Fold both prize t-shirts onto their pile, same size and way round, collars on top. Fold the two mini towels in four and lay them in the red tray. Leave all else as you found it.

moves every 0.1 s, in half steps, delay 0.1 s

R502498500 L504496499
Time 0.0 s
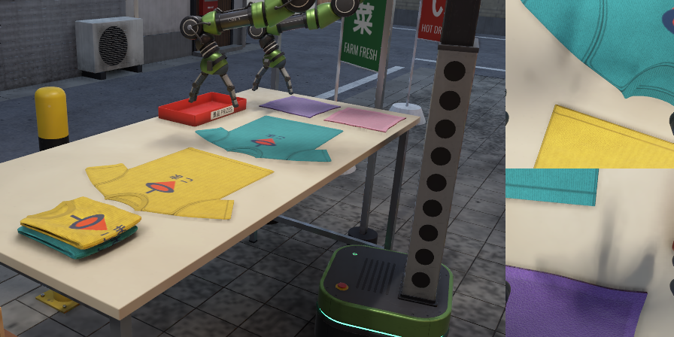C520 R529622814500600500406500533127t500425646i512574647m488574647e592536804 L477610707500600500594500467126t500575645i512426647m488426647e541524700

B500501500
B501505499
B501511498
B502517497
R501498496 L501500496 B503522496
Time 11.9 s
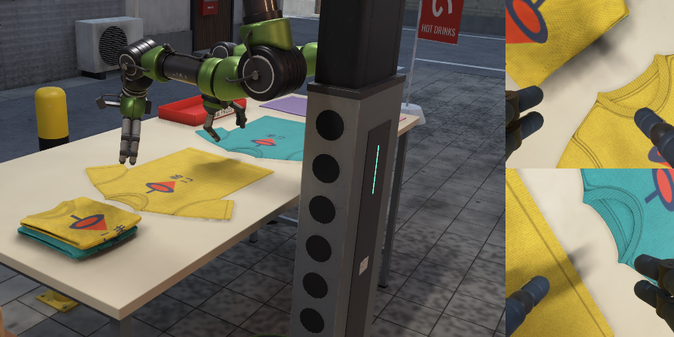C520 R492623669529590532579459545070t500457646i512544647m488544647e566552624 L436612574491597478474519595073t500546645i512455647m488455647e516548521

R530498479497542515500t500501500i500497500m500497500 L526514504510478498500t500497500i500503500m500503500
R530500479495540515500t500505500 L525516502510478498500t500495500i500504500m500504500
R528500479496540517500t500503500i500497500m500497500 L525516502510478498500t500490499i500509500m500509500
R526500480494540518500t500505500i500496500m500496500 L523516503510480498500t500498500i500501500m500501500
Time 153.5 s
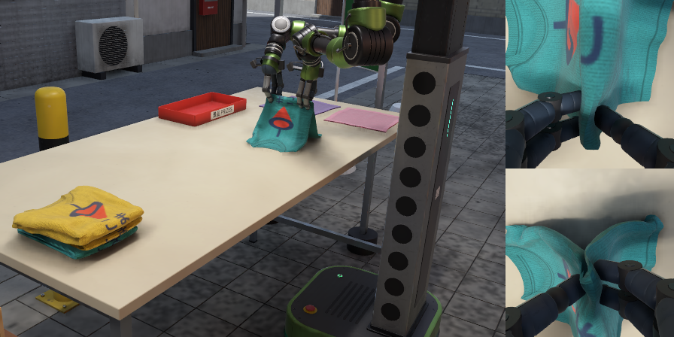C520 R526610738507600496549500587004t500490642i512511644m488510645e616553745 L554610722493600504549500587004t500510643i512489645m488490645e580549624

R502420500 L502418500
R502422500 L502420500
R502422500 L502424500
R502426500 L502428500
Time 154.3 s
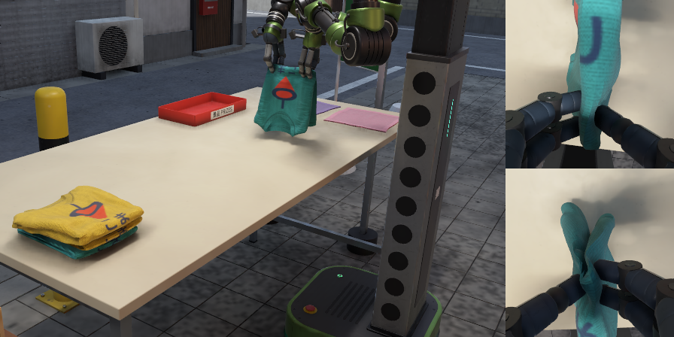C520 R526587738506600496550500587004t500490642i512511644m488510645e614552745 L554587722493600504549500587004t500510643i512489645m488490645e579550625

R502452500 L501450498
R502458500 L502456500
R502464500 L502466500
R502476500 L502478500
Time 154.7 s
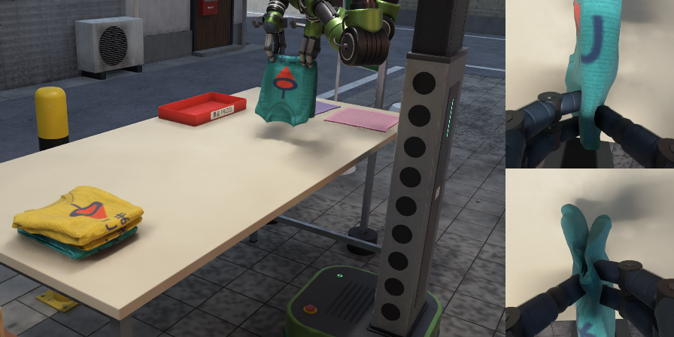C520 R526578738507600496550500587004t500490642i512511644m488510645e611552746 L554578721493600504549500587004t500510643i512489645m488490645e578551628

hold
hold
hold
hold
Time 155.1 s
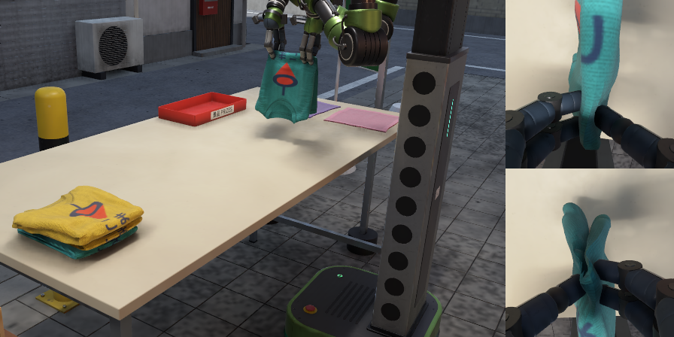C520 R526576738507600496550500587004t500490642i512511644m488510645e611552746 L554576721493600504549500587004t500510643i512489645m488490645e578551628

hold
hold
hold
B500502500
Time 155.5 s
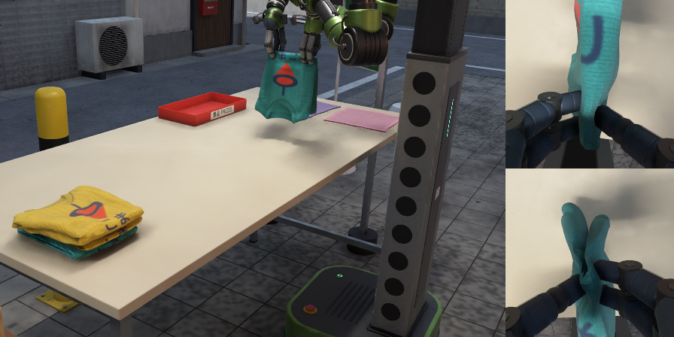C520 R526577738507600496550500587004t500490642i512511644m488510645e611552746 L554576721493600504549500587004t500510643i512489645m488490645e578551629

B498506500
B497512500
R503498495500502500500 B495518500
B494524499
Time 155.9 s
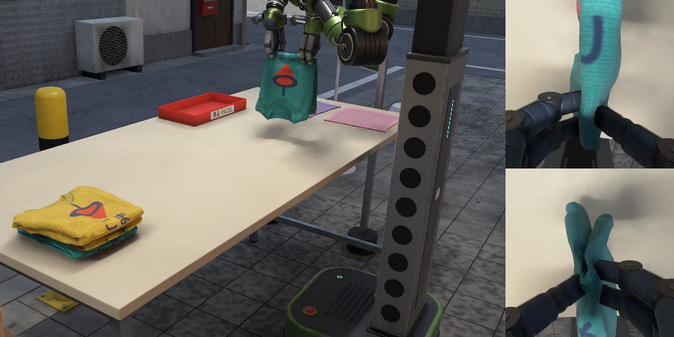C520 R525577736507600496550500587004t500490642i512511644m488510645e610552744 L553577719493600503549501587004t500510643i512489645m488490645e577551626

B492530499
B491535499
R499500496 B490540500
B489544499
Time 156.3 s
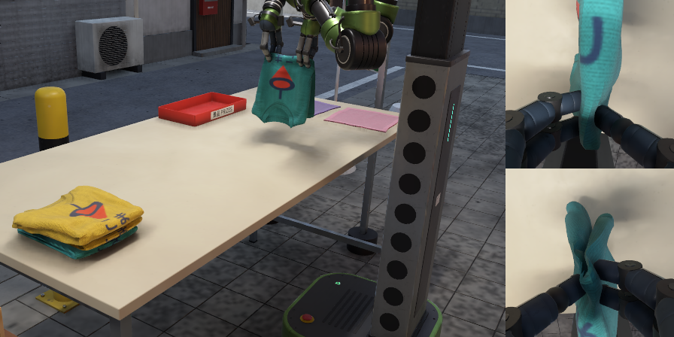C520 R522576722507600496551500586004t500490642i512511644m488510645e607552732 L549576706493600504549501587004t500510643i512489645m488490645e574551615

B488549499
B486553499
R501498496 B485557499
B484560499
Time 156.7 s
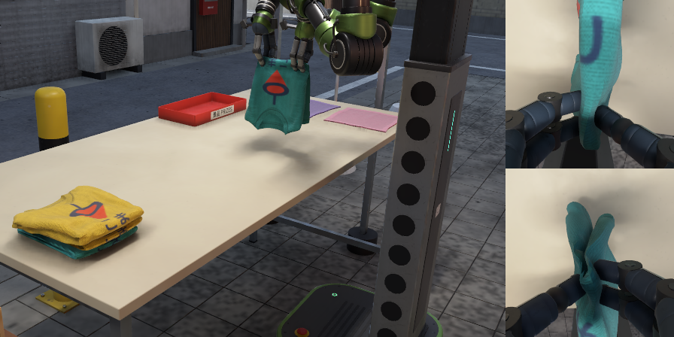C520 R516577702507600495551500586004t500490642i512511644m488510645e601552712 L543577686493600503550501587004t500510643i512489645m488490645e568551595

B484564498
B483567499
B482569498
B482570499
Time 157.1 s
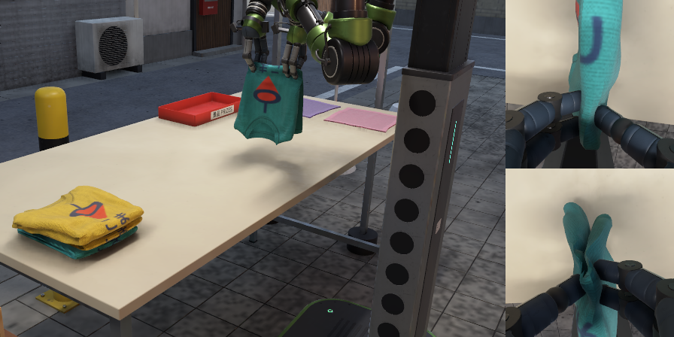C520 R507577672507600496551500586004t500490642i512511644m488510645e592552679 L535577656493600504550501587004t500510643i512489645m488490645e558551562

B482571498
B481572499
B481573498
B481573499
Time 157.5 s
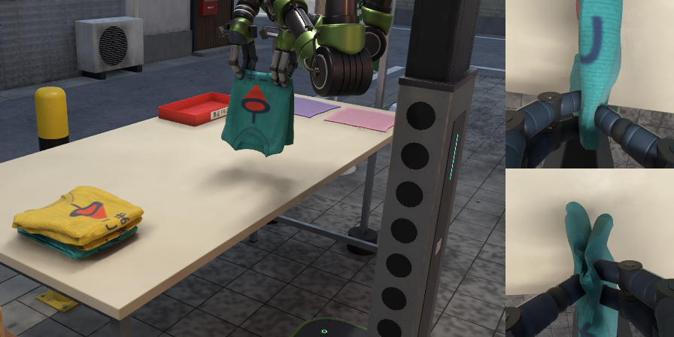C520 R500577647507600496551500586004t500490642i512511644m488510645e586552657 L527577630493600504550500586004t500510643i512489645m488490645e552551540

B482572499
B482571499
B482570498
B482568498
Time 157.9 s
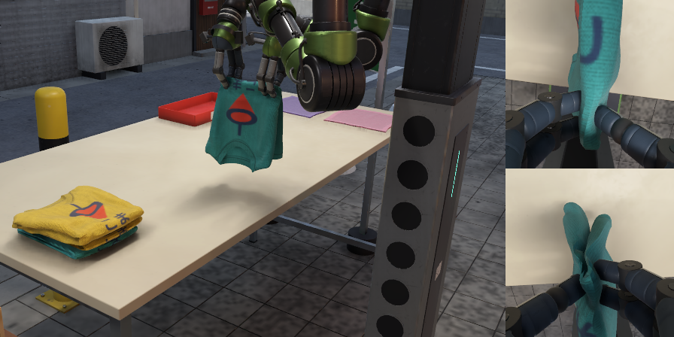C520 R491577617507600496552500586004t500490642i512511644m488510645e577552628 L519577600493600504551500586004t500510643i512489645m488490645e543551511

B483565499
B484562499
B485559499
B486555499
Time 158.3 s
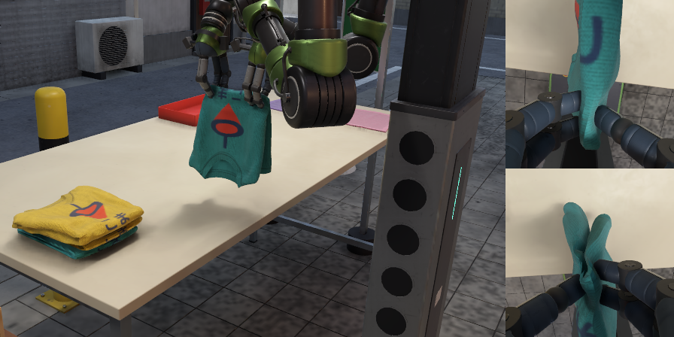C520 R482577588507600496552500585004t500490642i512511644m488510645e568552595 L510576571493600504551500586004t500510643i512489645m488490645e532551478

B487551499
B488547499
B489542499
B490537499
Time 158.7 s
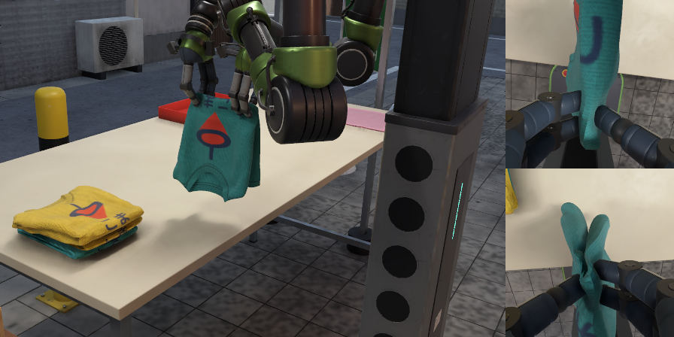C520 R477577571507600496552500585004t500490642i512511644m488510645e563552579 L504577554493600504551500586004t500510643i512489645m488490645e528551463

B492532499
B493527499
B495521500
B496515500
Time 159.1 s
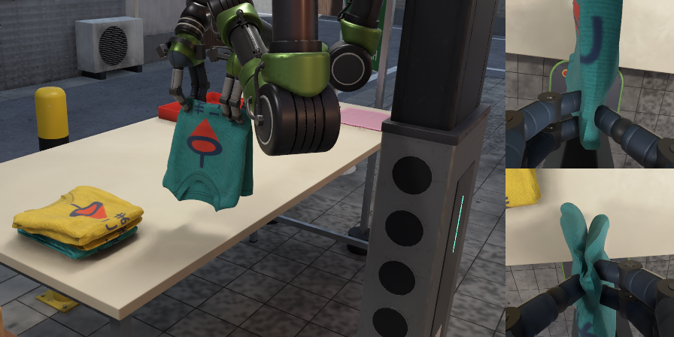C520 R473577558507600496553500585004t500490642i512511644m488510645e559552566 L501576541493600504552500586004t500510643i512489645m488490645e523551449

B498509500
hold
hold
hold
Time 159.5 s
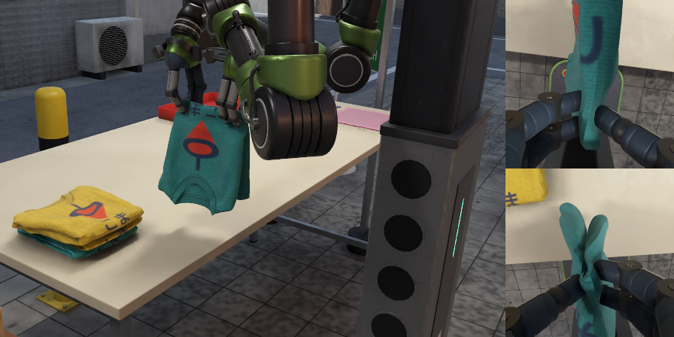C520 R472577555507600496553500585004t500490642i512511644m488510645e558552561 L500577538493600504551500586004t500510643i512489645m488490645e522551445

hold
hold
hold
hold
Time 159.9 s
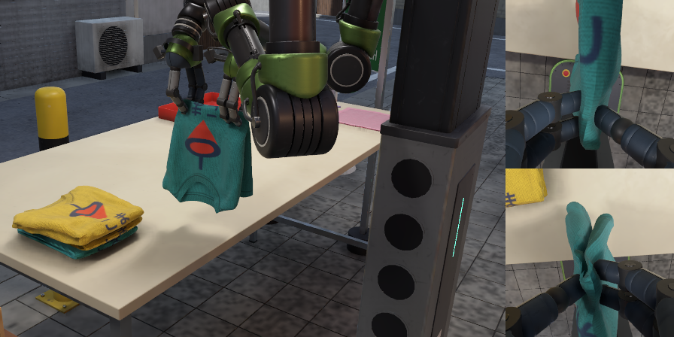C520 R473577556507600496553500585004t500490642i512511644m488510645e558552562 L500577539493600504551501586004t500510643i512489645m488490645e522551445

hold
hold
hold
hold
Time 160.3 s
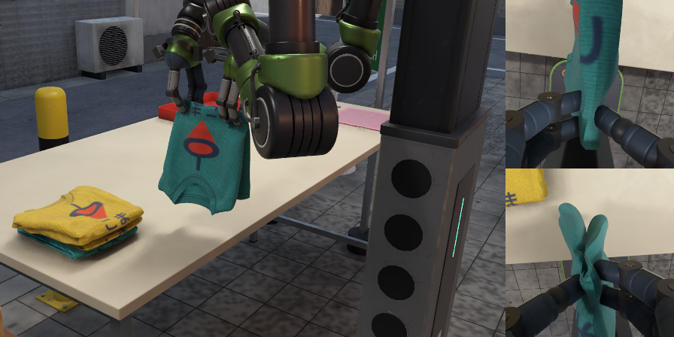C520 R472577556507600496553500585004t500490642i512511644m488510645e558552562 L500577539493600504551500586004t500510643i512489645m488490645e522551445

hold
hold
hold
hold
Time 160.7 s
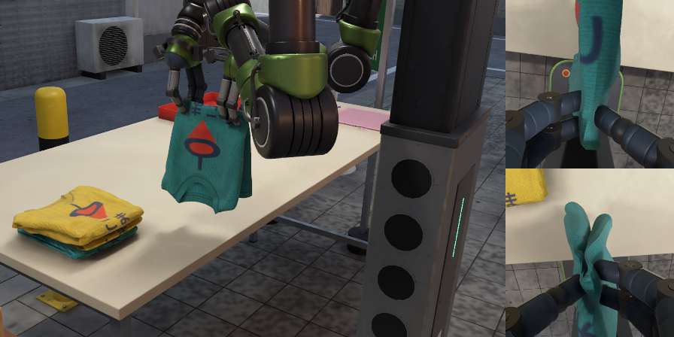C520 R472577556507600496553500585004t500490642i512511644m488510645e558552562 L500577539493600504551500586004t500510643i512489645m488490645e522551445

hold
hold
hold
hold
